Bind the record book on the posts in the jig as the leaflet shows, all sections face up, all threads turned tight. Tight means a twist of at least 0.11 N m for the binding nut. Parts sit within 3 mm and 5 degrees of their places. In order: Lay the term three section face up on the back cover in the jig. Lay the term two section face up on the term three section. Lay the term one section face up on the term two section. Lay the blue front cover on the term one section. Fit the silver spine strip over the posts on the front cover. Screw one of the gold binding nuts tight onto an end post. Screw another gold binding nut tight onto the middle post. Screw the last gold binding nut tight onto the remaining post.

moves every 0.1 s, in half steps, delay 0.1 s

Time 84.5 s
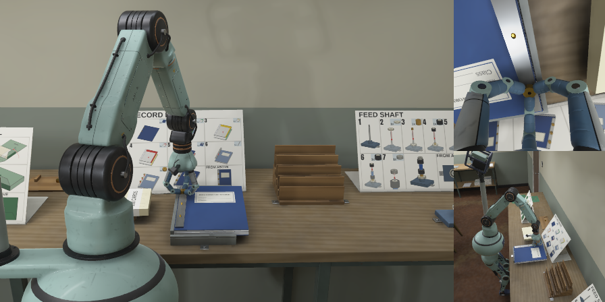C520 R466660584500600500432500573014t500484631i514507632m489507632e450526535

R500502500500608500500
R498502501500610500500
R498502501500602500500
R498502501500564500500
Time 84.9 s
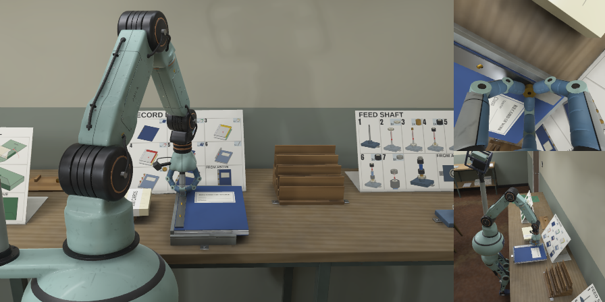C520 R466660584500600500507500600014t500484631i514507632m489506632e450526535

R498502501500524500500
hold
hold
R498500501t500504498i492498496m506497496
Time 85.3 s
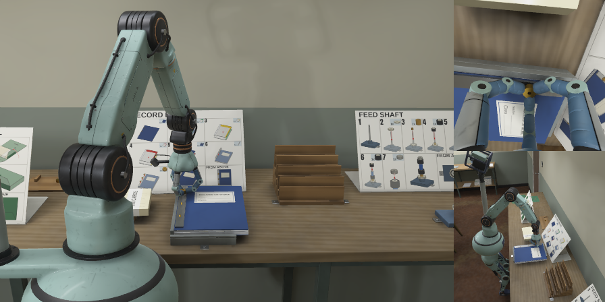C520 R466660583500600500535500594014t500484631i514507632m489506632e450526535

R498496501t500501499i497499499m502499499
R498488501t500499500i501500500m499500500
R500480503t500497500i503501500m498502500
R503484513t500496499i504502499m498502499
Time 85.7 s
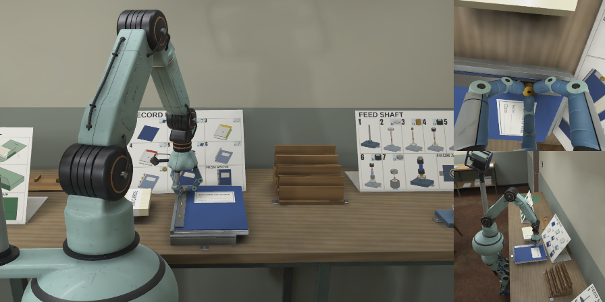C520 R466658584500600500535500594017t500482632i515507632m487507632e450526535

R506496519t500498500i503502500m495503500
R504508515i502502500
R501512504t500500501
R492510506500494500500t500499502i500501501
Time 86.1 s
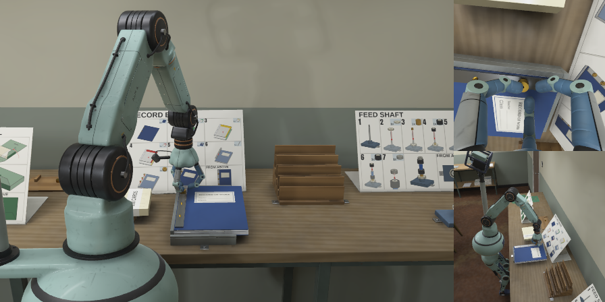C520 R467657586500600500535500594024t500480630i518509632m483509632e450526535

R486510514500486500500
R490510522500484500500m499501500
R499508524503484500500t500496504
R513508518503484500500t500496505
